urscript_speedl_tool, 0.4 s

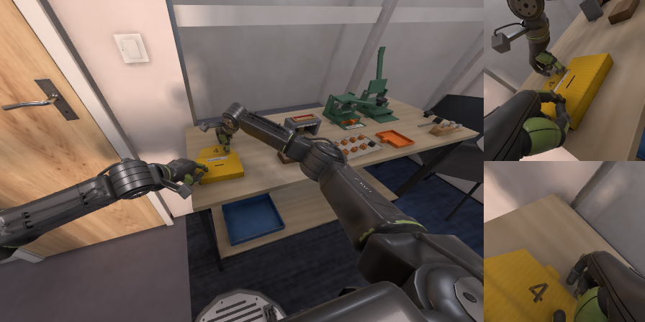R -82 443 567, 0 100 -1, -44 1 90, 23, tips 17 20 107, 17 72 107, 6 43 75, -10 40 66, -22 39 59. L -157 418 338, 6 98 18, -33 19 -93, 0, tips 33 -78 94, 29 -110 122, 6 -40 64, -10 -38 58, -22 -37 55. Base. Camera 1242, 0 68 73, 100 0 0

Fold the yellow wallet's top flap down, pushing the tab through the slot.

speedl(in_tool([0.003, 0.026, -0.001, 0.03, -0.01, -0.02]), a=5) # right
rq_move(197) # right
set_thumb([0.000, 0.000, 0.000]) # right
set_index([0.000, 0.000, 0.000]) # right
set_middle([0.000, 0.000, 0.000]) # right
set_ring([0.000, 0.000, 0.000]) # right
set_little([0.000, 0.000, 0.000]) # right
speedl(in_tool([0.000, 0.000, 0.000, 0.00, 0.00, 0.00]), a=5) # left
rq_move(254) # left
set_thumb([0.000, 0.000, 0.000]) # left
set_index([0.000, 0.000, 0.000]) # left
set_middle([0.000, 0.000, 0.000]) # left
set_ring([0.000, 0.000, 0.000]) # left
set_little([0.000, 0.000, 0.000]) # left
set_base([0.000, 0.000, 0.000])
